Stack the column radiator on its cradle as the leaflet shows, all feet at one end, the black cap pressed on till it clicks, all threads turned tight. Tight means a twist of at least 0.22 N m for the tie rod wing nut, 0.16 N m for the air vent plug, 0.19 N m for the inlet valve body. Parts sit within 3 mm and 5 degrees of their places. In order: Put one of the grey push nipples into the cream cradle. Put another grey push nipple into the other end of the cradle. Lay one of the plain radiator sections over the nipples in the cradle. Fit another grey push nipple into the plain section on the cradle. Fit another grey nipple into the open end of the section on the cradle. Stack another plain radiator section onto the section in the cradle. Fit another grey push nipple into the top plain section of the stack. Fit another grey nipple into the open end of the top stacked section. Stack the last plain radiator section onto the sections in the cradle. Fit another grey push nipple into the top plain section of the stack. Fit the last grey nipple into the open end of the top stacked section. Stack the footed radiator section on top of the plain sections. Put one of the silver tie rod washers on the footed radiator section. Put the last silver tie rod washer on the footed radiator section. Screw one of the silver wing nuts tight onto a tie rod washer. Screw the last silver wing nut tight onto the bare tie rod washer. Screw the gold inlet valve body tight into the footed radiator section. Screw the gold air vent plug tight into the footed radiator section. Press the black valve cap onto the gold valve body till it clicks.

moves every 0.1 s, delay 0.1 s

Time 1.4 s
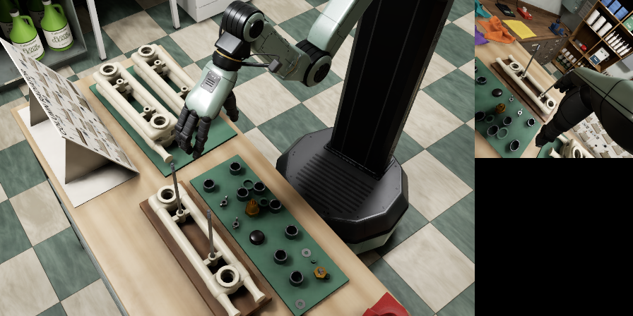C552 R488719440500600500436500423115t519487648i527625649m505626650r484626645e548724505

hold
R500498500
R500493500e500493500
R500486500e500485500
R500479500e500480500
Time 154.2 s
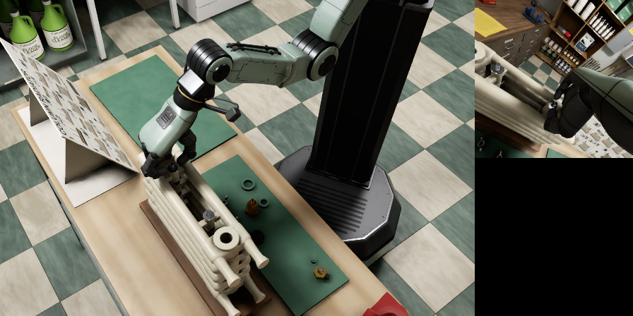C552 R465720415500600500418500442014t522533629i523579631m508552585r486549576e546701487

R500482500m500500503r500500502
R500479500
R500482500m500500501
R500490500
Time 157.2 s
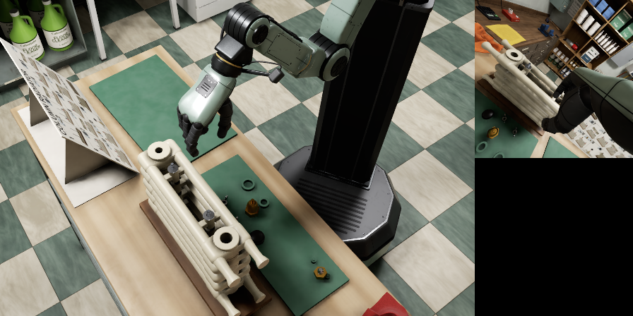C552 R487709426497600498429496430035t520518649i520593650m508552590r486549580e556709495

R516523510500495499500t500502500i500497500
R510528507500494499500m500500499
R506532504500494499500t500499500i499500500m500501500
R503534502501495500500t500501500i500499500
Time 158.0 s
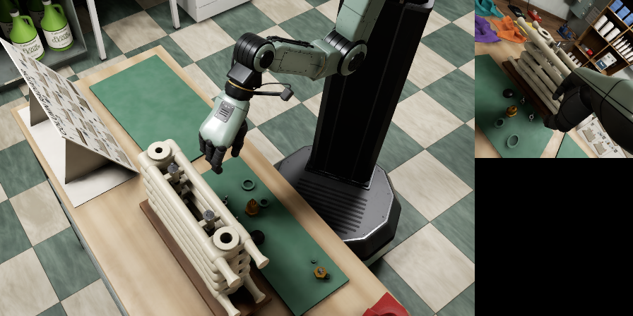C552 R495735431499600499442498419026t520525648i520587649m508552589r486549579e570716508

R497534499500496500500
R497534498500496499500
R496533497500496499500
R495529496500497500500t500500499
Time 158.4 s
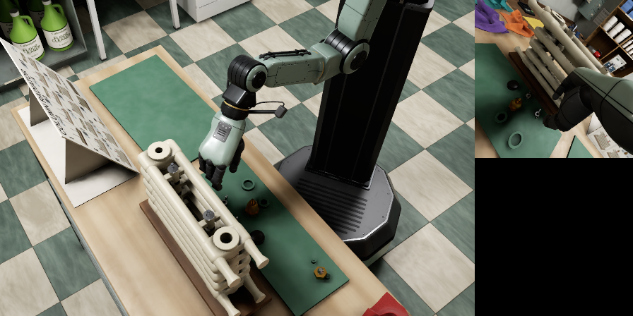C552 R494751431500600499448499415028t519524649i520588650m508552590r486549580e571717510

R496525497500498500500
R497520498500498500500
R499514499
R500509500
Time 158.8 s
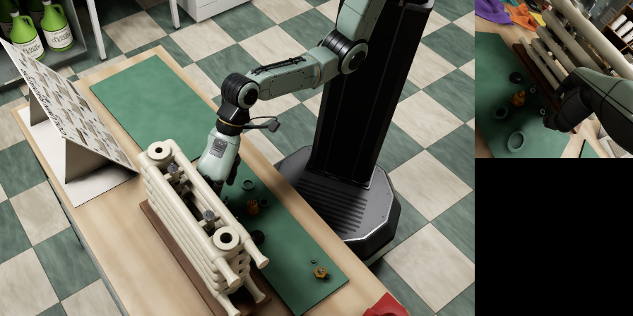C552 R492762429501600500451500413027t519524648i520588650m508552590r486549580e570717509

hold
hold
hold
hold
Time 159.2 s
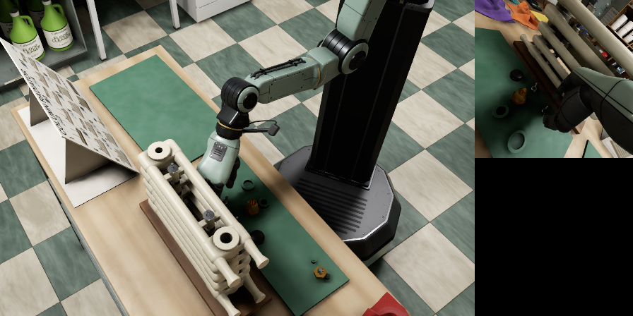C552 R492764429500600500451500413028t519524648i520588650m508552590r486549580e571717510

R500509499
R499517499
R499517499
R500514499t500501500i500499500
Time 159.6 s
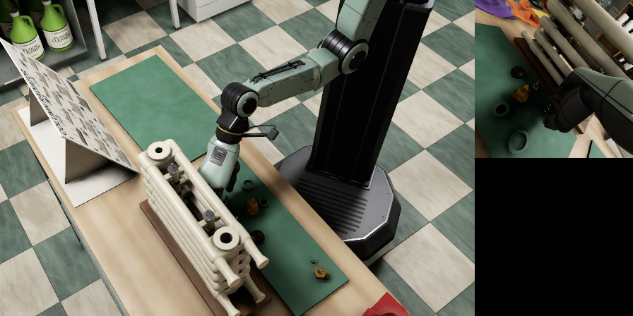C552 R492769429501600500452500413028t519524648i520588650m508552590r486549580e571717510

R501509500500500501500t500504500i500496500
R500504500
R500501500t500504500i500496500
Rt500503500i500496500
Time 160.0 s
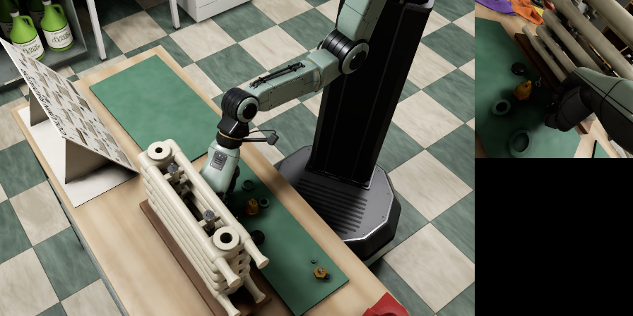C552 R492772429500600500451500413023t520527648i520585650m508552590r486549580e571717510

Rt500503500i501496500
Rt500503500i501496500
Rt500499500i500499500
Rt500506499i500493499m500500498r500500498
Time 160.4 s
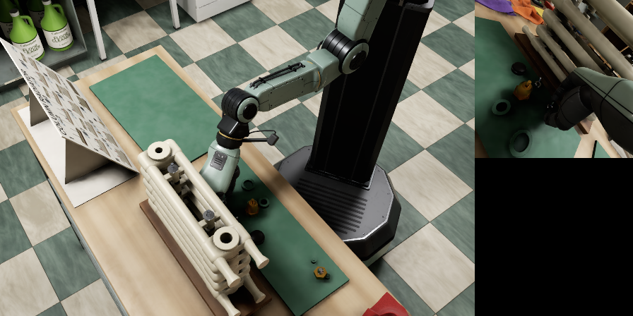C552 R492772429500600500451500413019t520529649i520582650m508552590r486549580e571717510

Rt501514497i502486496m500499496r500500496
R500499500t502520495i503481494
R500496500i503482495m500500496r500500496
R500491500t502520495i502482495m500500496r500500497
R501484501t502520495m500500496r500500497
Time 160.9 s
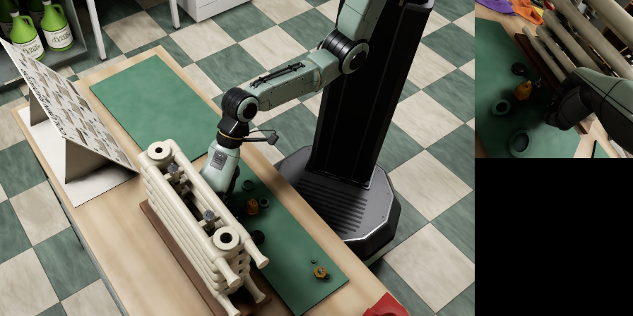C552 R492772429500600500451500413016t520530648i521580649m508552585r486549576e571717510

R503476502500498500500m500500496r500501497
R506465504499492501500m500500496r500501497
R508457505499487502500
R506454505499484502500m500501497r500501497
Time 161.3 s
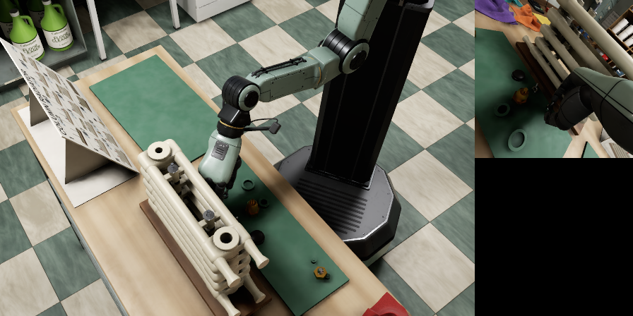C552 R494759430498600499459498409016t520530648i520580649m508552579r486550571e571717510

R503454502499482502500
R499455499499481501500
R496456498500481500500m500501498r500501498
R492456495500480500500
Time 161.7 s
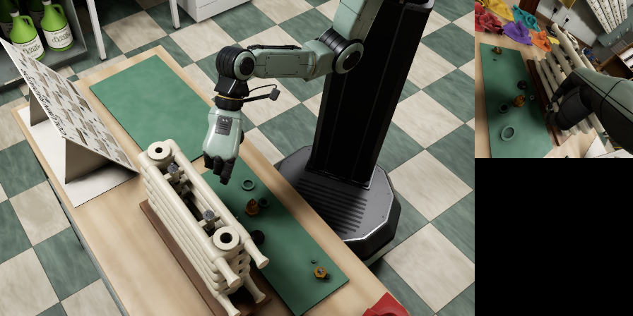C552 R495741431495600496481495402017t520531648i520580649m508553577r486551569e566715508

R488457493499480500500
R483459490499481500500
R479462486499481500500
R474466483500481499500
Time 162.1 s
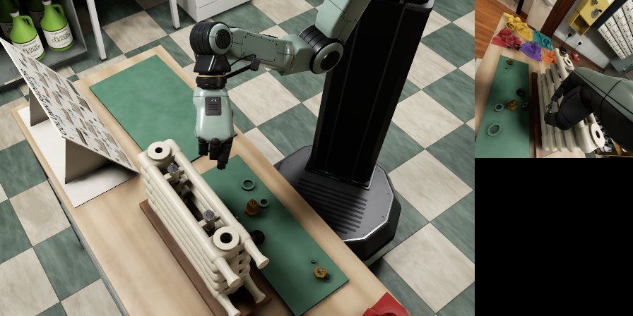C552 R490723428495600494510494401017t520531648i520580649m508554575r486551567e550708500

R471471482501481499500
R471478483501482499500
R473483484501484500500
R476486487502484500500
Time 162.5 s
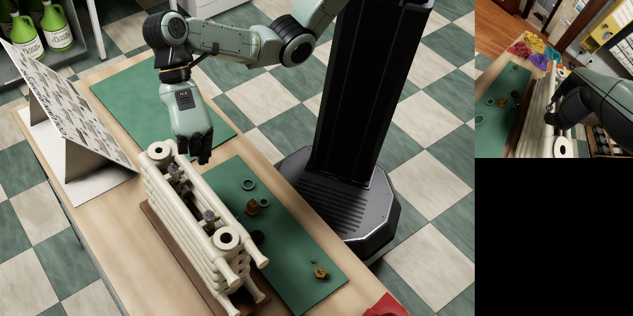C552 R478711420498600494538495408017t520531648i520580649m508554575r486551567e530691489

R479487490502484500500
R482489493503485500500
R486493495503486501500
R490499497502488501500
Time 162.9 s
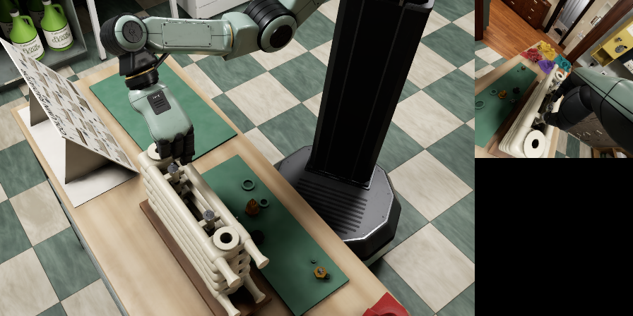C552 R469705416500600497559498419017t520530648i520580649m508554575r486551567e517673481

R495508500502493500500
R498510500
R500506500
R500501500500500501500
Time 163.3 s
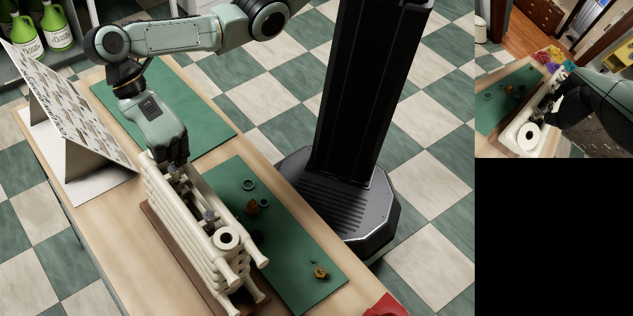C552 R466707415501600500568500427017t520530648i520580649m508554575r486551567e513664478

hold
hold
R500502500
R500505499
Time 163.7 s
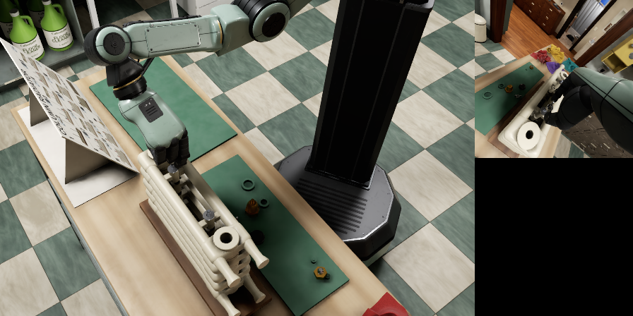C552 R466708415500600500568500427017t520531648i520580649m508554575r486551567e514664478

R500506499
R501505500
R501504500
R500503500
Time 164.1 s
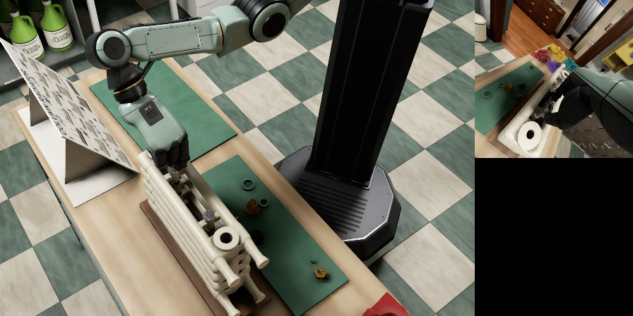C552 R466710415500600500568500427017t520531648i520580649m508554575r486551567e514664478

R500502500
hold
hold
hold
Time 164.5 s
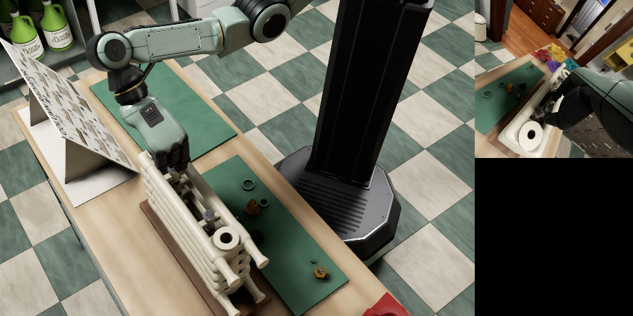C552 R466711415500600500568500427017t520531648i520580649m508554575r486551567e514665478

R500503500
R500506500
R500507500
R500505500500502500500
R500503500500511500500
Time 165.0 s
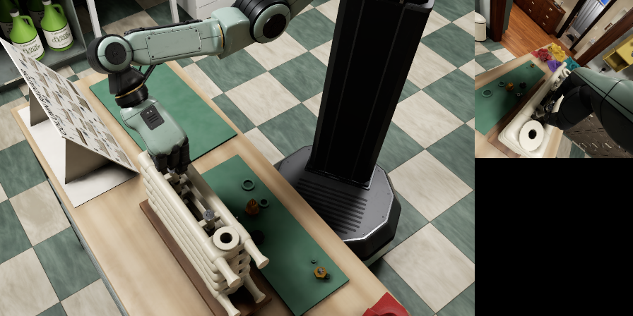C552 R466713415500600500568500427017t520531648i520580649m508554575r486551567e514665478

R500503500500521500500
R500503501500526500500
R500502501500526500500
R500499500500517500500
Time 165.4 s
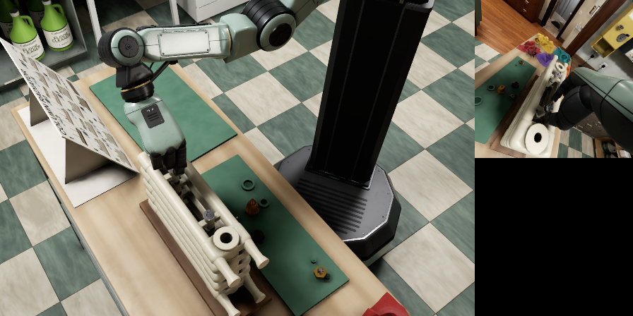C552 R466713415500600500547500412017t519531648i520580649m508554575r486551567e519675482

R500497500500507500500
R500496500
hold
hold
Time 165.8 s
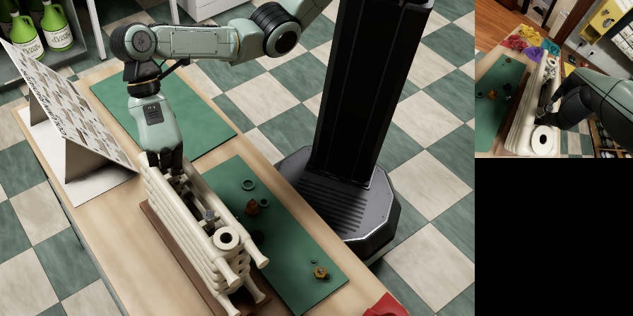C552 R466713415500600500533500405017t519531648i520580649m508554575r486551567e522680484

R500498501t503516496i502486496
R501499501t501506499i501495499
R504499501t500499500i500501500
R508500504
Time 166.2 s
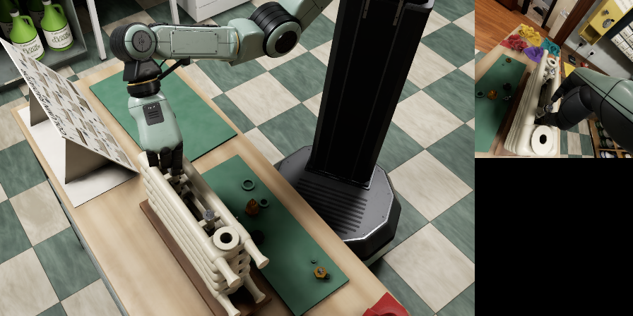C552 R466713415500600500533500406018t519530648i520581650m508554575r486551567e522680484

R512500511t501499500
R511501517i500500499
R502501512t500497500i499503500m500499504r500499503
R492500502t500495500i499506500m500499507r500497507
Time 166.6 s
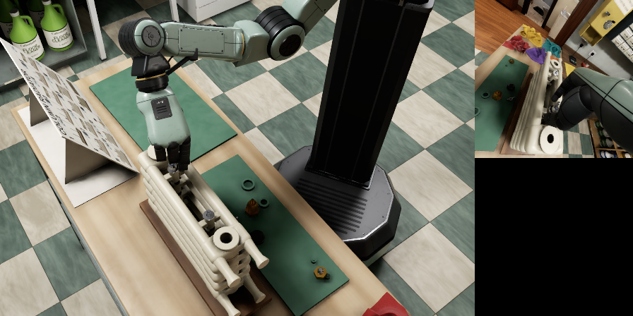C552 R470712419499600500533500405019t519529648i520581649m508554575r486551567e525685487

R486500495t500495500i499506501m500500507r500497508
R484501492m500500507r500499507
R483500496m500500507r500500505
R483499503i500502500m500500503
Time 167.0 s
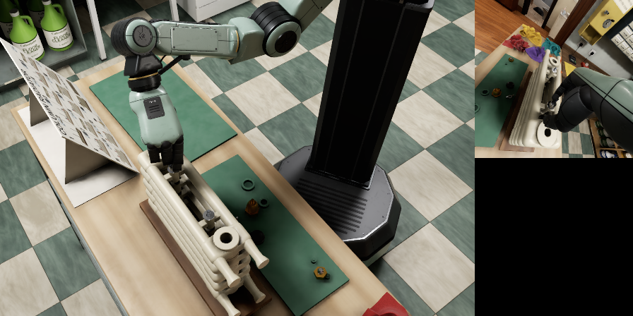C552 R465713418500600500533500406027t519524648i520587650m508553584r486548576e522681486

R485500510i500501500m499500503r500500502
R489501514499500500500
R496500517m500500502r500500501
R503500517i500496499
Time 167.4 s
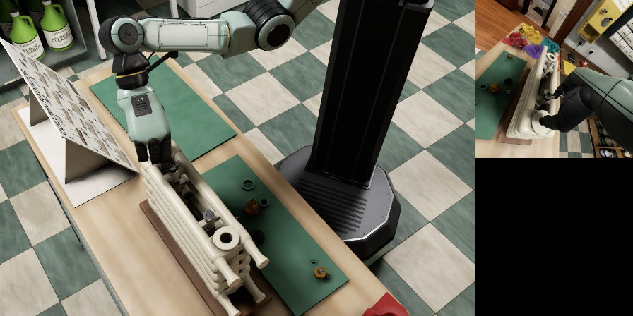C552 R459713421500600500533500406030t519524648i520592650m508553589r486548579e518677487

R510500514i500494499
R516500510501499500500i500493499
R519501504i501494500
R519501497i501495500
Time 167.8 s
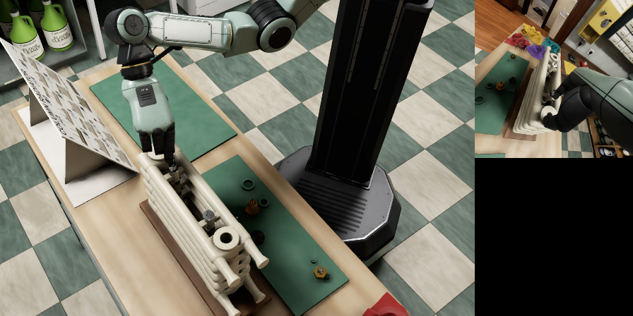C552 R462713427499600500533500406029t519523648i519590650m508553589r486548580e521683490

R515501489
R510501484i500502500
R503501482
R496501482500499500500i499506501
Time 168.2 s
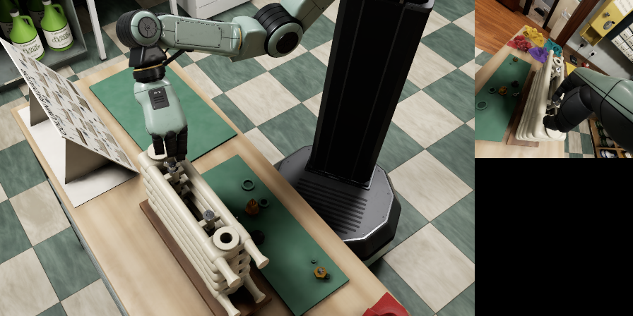C552 R468713424500600500534500406025t519523648i520583649m508553589r486548580e524685489

R489501486i499507501
R485500492i499507501
R483499499
R483500505i498504500
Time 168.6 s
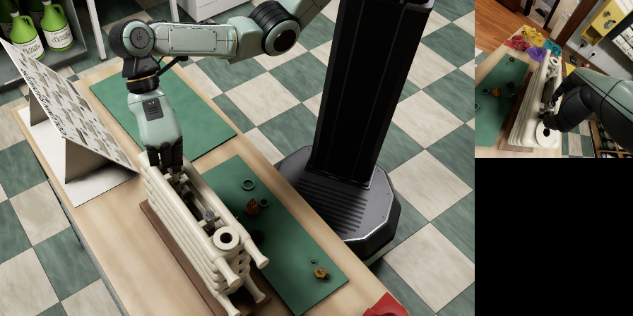C552 R465713418500600500535500406028t519524648i520588650m508553589r486548580e521680485

R486500511i499501500
R492500516500500500500i499499500
R499500517i500496500
R505500516i500494499
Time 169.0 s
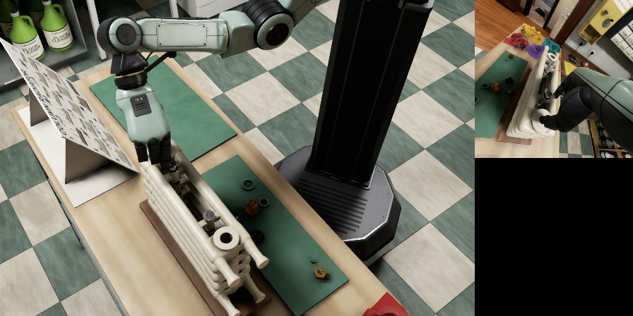C552 R459713422500600500535500406031t519523648i519595650m508553589r486548580e517677487

R511501513500499500500i501493499
R517501509i501492499
R520501501i501494500
R519501494i500495500
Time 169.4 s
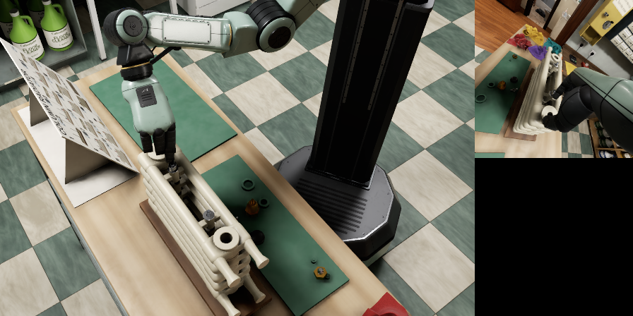C552 R462713427500600499535500406029t519523648i519590650m508553589r486548580e520683490

R515501487i500499500
R508501483i500502500
R500502482i499504500
R494501483i499506501
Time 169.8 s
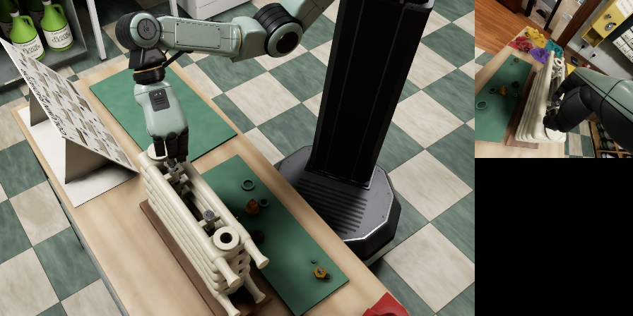C552 R468713423500600500535500406025t519523648i520582649m508553589r486548580e523685489

R488500488i499507501
R484500493i499507501
R482500501i499506501
R483500507500499501500
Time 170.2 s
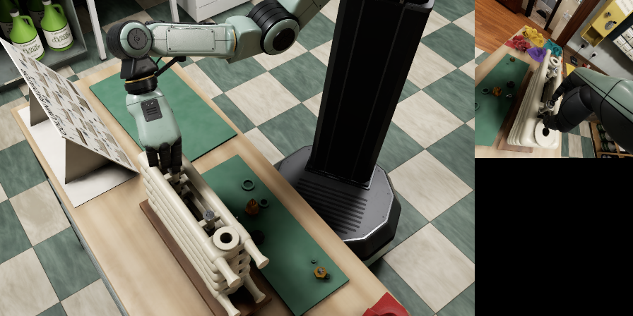C552 R464713418500600500536500407028t519524648i520589650m508553589r486548580e520679485

R488500513i499500500
R494500517i499498499
R502500517i500496499
R508500516i500493499
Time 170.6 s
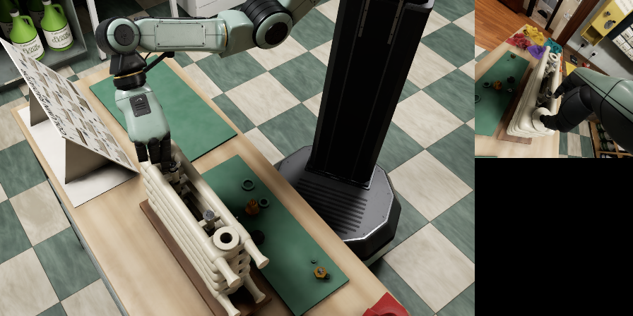C552 R459714422500600500537500407031t519523648i518595651m508553589r486548580e517676487

R513500512i501492499
R518501506500499499500i501492499
R520501498i501494500
R518501492
